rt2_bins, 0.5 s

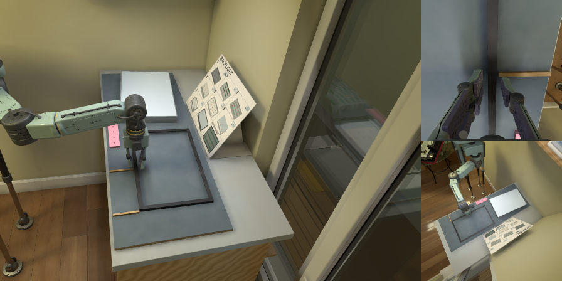R 762 -322 40, 0 0 -100, -100 -5 0, 28. Base. Camera 739 -1239 913, 24 74 -63, 97 -20 13

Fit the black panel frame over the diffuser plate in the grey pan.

0 127 131 133 128 128 128 195 128 128 128
